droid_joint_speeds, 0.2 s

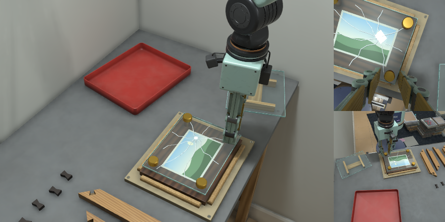R joints 19 40 119 0 21 150, 656 -221 80, -1 0 -100, 18 -98 0, 44. Torso joints 168. Camera 456 507 808, 35 -65 -68, -87 -49 2

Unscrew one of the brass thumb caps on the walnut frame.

[0.01, 0.01, 0.00, 0.01, 0.00, -0.01, 0.98, 0.000]
